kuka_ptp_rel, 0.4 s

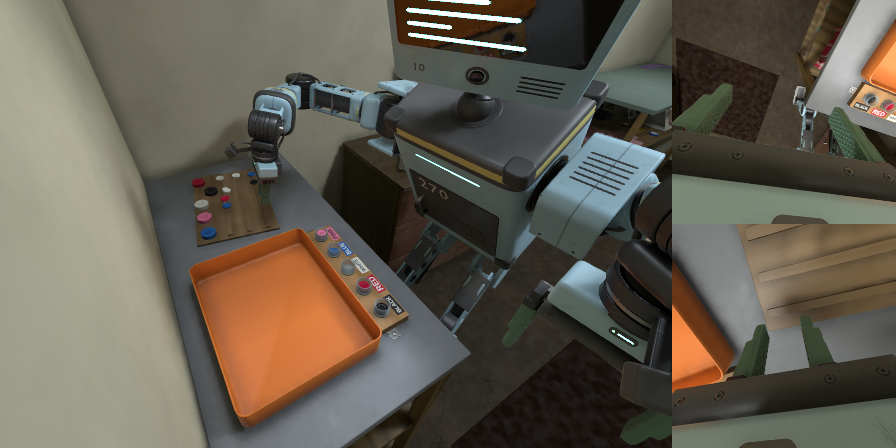R joints 126 76 -93 122 -95 88 -117, 448 -376 103, 14 -4 -99, -30 -95 0, 37. L joints 0 125 48 100 -59 96 -146, 460 362 300, 0 1 -100, 0 -100 -1, 110. Torso joints 359. Base. Camera 748 319 628, -48 -59 -65, -78 62 3

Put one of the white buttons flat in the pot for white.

R: PTP_REL {A1 -2.48, A2 8.53, A3 2.14, A4 -8.75, A5 -1.83, A6 -3.55, A7 -17.17}
